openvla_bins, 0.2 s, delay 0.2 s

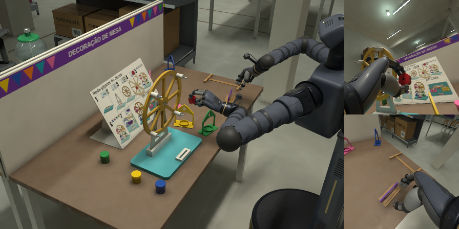R 367 -160 1971, -45 80 39, -3 -45 89, 50, tips 15 14 124, 24 79 126, 6 79 125, -10 40 66, -21 39 60. L 102 -70 1686, -80 8 60, 47 71 53, 32, tips 15 -20 124, 24 -68 126, 6 -67 125, -10 -43 56, -22 -42 51. Base. Camera 1049, 0 -84 -54

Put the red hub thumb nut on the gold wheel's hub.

128 128 128 128 128 128 133 128 128 128 128 128 128 128 128 128 128 128 128 128 128 128 118 138 93 151 119 135 46 128 128 128 128 128 128 128 128 128 128 128 128 128 128 128 128 128 128
